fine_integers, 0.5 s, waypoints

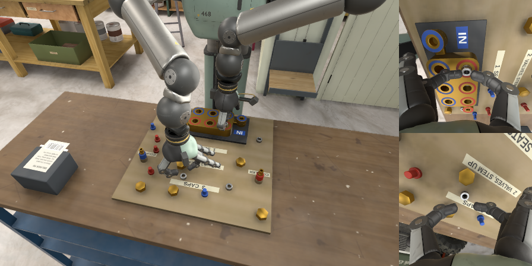R 635 -13 49, -1 2 -100, -57 82 2, 27, tips 0 -23 129, 23 102 130, 0 21 131, -23 101 131. L 417 74 62, -2 0 -100, 99 -11 -2, 13, tips 0 18 129, 23 -93 137, 0 -13 130, -23 -93 137. Base. Camera 1013 140 618, -68 -18 -71, -24 97 -2
63496,-1277,4922,9312,-29930,-337,2720,0,-2346,12913,2303,10226,12955,0,2144,13095,-2303,10068,13093,41734,7390,6194,-23324,-20902,207,1317,0,1806,12872,2303,-9318,13674,0,-1281,13032,-2303,-9318,13674,0,0,0

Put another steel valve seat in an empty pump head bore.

63439,-1335,4926,9311,-29930,-341,2851,0,-2368,12912,2303,10152,12952,0,2113,13086,-2303,10361,12802,41753,7542,5415,-23320,-20903,208,925,0,1634,12908,2303,-9351,13660,0,-1023,12902,-2303,-9352,13660,30,7,-5
